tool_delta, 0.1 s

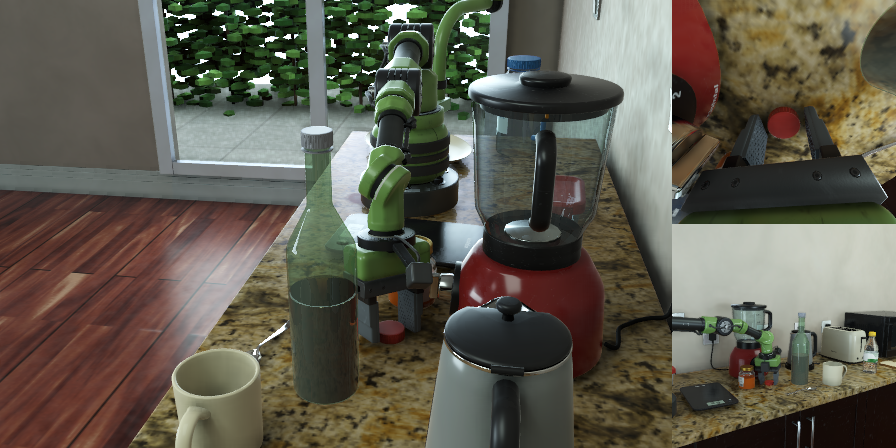R 53 464 780, 2 99 -14, -89 -5 -46, 48. Camera 1316, -1 39 92, 100 3 0

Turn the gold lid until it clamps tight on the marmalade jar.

R501500485
